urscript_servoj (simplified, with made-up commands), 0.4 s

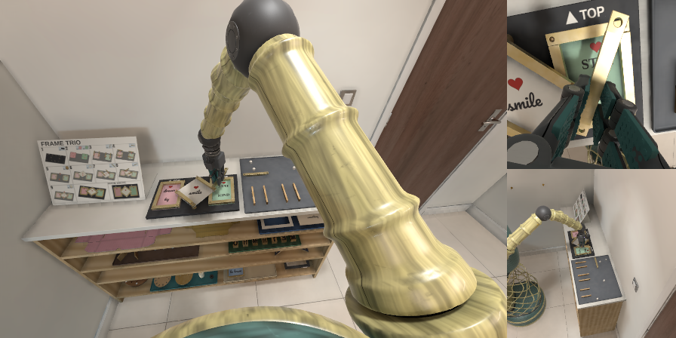R joints 126 -15 15 84 -8 -40 56, 809 54 103, 1 -2 -100, -48 -88 1, 15. Torso joints 713. Base. Head -9 40. Camera 134 -12 721, 75 -11 -65, -15 -99 0
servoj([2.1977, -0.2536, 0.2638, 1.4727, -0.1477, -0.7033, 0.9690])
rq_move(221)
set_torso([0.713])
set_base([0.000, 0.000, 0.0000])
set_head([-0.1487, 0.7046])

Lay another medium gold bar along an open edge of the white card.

servoj([2.0967, -0.2833, 0.4110, 1.2744, -0.3426, -0.8317, 1.3607])
rq_move(254)
set_base([0.000, 0.000, 0.0004])
set_head([-0.1473, 0.7044])
